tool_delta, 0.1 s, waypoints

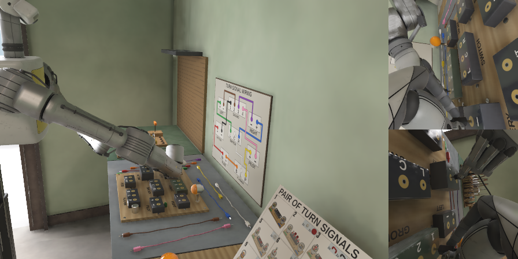R -70 609 1406, 42 74 53, -73 -7 68, 0, tips 16 38 134, 18 61 136, 7 48 68, -11 47 60. L -219 595 1438, 43 74 51, -77 1 63, 1, tips 17 -38 134, 18 -62 135, 7 -48 69, -11 -46 62. Base. Camera 680, 1 27 96, 100 -3 0

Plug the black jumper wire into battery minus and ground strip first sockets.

R501500501500501498499t500523491i504477490r500500500 L500500501499501501499t500480493i503520492m500500500r500500500 B501499500
